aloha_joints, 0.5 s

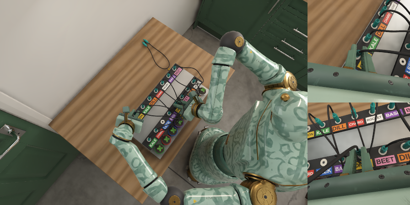R joints 129 6 -109 119 -146 110 92, 491 -23 117, 68 -18 -71, -26 -97 0, 12. L joints 105 30 -90 62 -72 77 -83, 660 99 118, 6 -71 -70, -100 -9 1, 12. Torso joints 224. Base. Camera 522 321 1030, 8 -32 -95, -92 -38 5
[1.827, 0.529, -1.576, 1.083, -1.251, 1.345, -1.450, 0.11, 2.259, 0.109, -1.903, 2.075, -2.556, 1.922, 1.608, 0.11, 0.224, 0.000, 0.000, 0.000]

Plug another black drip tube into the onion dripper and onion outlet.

[1.795, 0.512, -1.582, 1.062, -1.257, 1.327, -1.463, 0.00, 2.219, 0.108, -1.931, 2.074, -2.589, 1.905, 1.634, 0.00, 0.224, 0.000, 0.000, 0.000]
